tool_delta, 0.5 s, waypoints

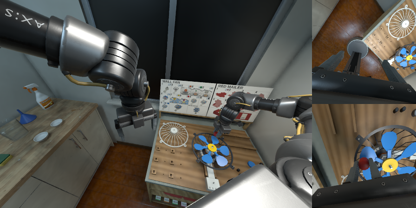R 417 610 428, 0 100 1, -4 1 -100, 28. L -67 335 245, 0 100 0, 93 0 37, 110. Base. Head -22 39. Camera 1637, 0 63 78, 100 0 0

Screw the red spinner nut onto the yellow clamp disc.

R454576495499500448472 L500500500500500500500 B500500500
